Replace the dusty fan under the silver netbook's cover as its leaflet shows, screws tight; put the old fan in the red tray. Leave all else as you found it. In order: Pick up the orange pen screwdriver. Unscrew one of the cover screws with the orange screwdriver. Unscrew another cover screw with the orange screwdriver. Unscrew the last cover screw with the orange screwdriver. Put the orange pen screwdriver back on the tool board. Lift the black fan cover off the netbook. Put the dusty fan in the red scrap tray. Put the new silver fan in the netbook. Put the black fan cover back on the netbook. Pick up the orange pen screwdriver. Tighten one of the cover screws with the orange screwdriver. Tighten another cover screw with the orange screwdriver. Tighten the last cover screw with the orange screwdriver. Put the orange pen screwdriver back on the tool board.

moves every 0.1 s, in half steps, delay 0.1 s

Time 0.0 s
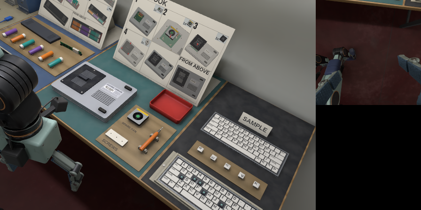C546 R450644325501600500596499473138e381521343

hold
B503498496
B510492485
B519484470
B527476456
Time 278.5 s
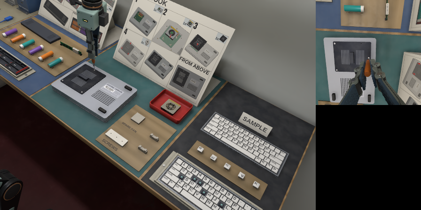C546 R454655457495600499521502598011e425538392

R499502501501382501500
R499500501500390500500
R499500501500432500500
R499500501
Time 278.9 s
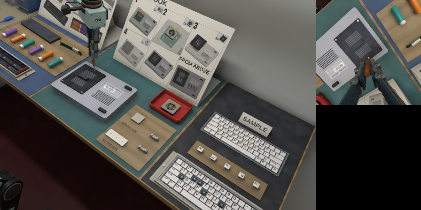C546 R454656457497600495438502579011e430541390

hold
R500500500500500500500
hold
hold
R501504499500500503500
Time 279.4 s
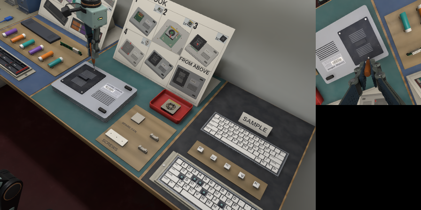C546 R454656458497600495430502572011e430541390

R501508499498500504500
R501510499
R501510501500508500500
R500506500500550500500
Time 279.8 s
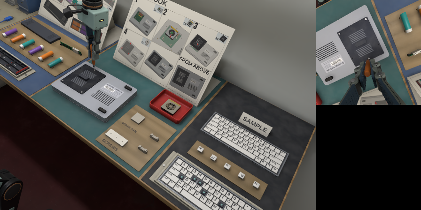C546 R454657457495600494431501572011e431543391

R501508499500594500500
R500508497499614499500
R499508496499618499500
R497508497497620500500
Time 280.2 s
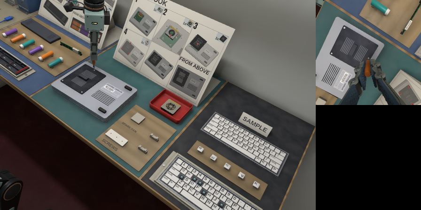C546 R455657457493600499492500600011e429541391

R497508497497620500500
R496508498497618500500
R496508498497620500500
R496508498497618500500e454488521
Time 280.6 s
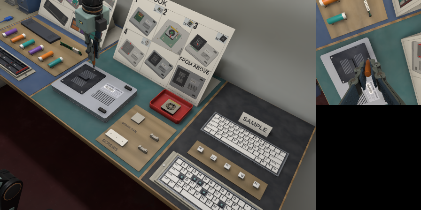C546 R455657457494600505565500576011e422537392

R496508498497618500500
R494508500497620500500
R494508500497618500500
R496508501500618500500
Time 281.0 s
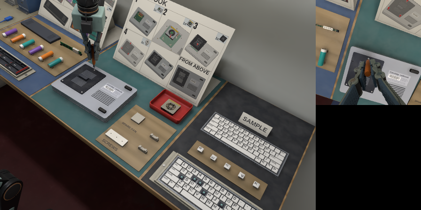C546 R454657456500600507599501486011e412534396

R496508501500620500500
R496508504499618501500
R496508504499618501500
R497508503499620499500e449524539
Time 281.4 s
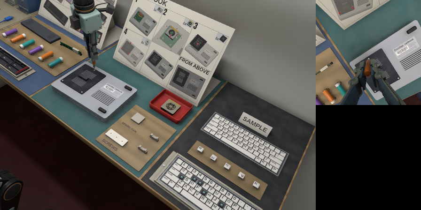C546 R454657457505600504551501414011e403535401

R497508503499620499500e450528541
R497508503499620499500
R500508503499620499500
R500508503499620499500
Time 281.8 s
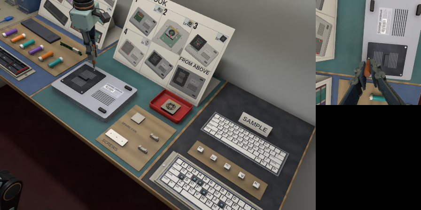C546 R454657457507600498465500406011e393540409

R500508503500620497500
R501508501500620497500
R503508503500620497500
R503508503499618499500
